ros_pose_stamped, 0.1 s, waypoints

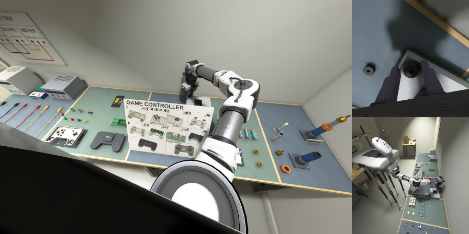R 851 155 71, 0 0 -100, 85 -52 0, 36. Base. Head 21 54. Camera 239 26 658, 56 21 -80, 35 -94 0
pose: {position: {x: 0.8513, y: 0.1550, z: 0.0707}, orientation: {x: -0.872, y: -0.490, z: 0.000, w: 0.001}}
gripper: {position: 0.0359}
base: {forward: 0.0000, left: 0.0000, turn_left: 0.000}
head: {pan: 0.358, tilt: 0.934}

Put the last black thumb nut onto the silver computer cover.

pose: {position: {x: 0.8410, y: 0.1598, z: 0.0925}, orientation: {x: -0.806, y: -0.592, z: 0.000, w: 0.001}}
base: {forward: 0.0006, left: 0.0004, turn_left: 0.000}
head: {pan: 0.356, tilt: 0.929}
